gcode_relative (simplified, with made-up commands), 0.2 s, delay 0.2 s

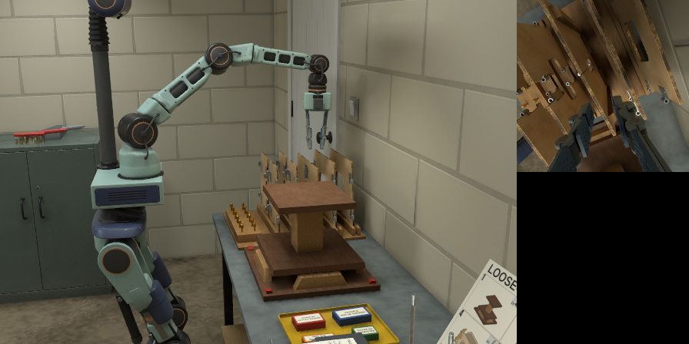R 650 92 330, -3 -2 -100, 98 -17 -2, 30. Base. Camera 118 -1864 742, 16 96 -25, 99 -17 -2

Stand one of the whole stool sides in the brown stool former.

G91 G1 X9.2 Y9.8 Z-8.4 A0.5 B-0.2 C2.4 S29.9
